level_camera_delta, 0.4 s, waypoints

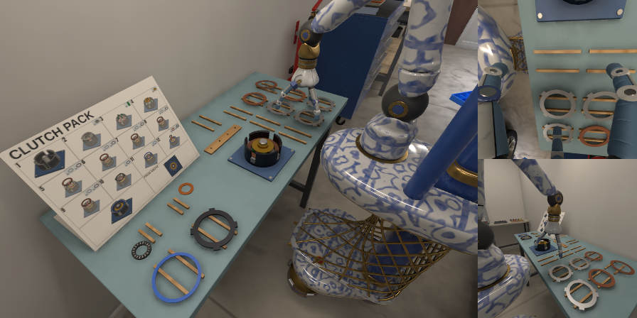R 232 499 799, 4 99 -10, -41 10 91, 142, tips 0 -88 143, 76 44 143, -76 44 143. Base. Camera 604, 0 69 72, 100 0 0

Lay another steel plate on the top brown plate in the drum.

R567541537500526499500t500500500i500500500m501499500
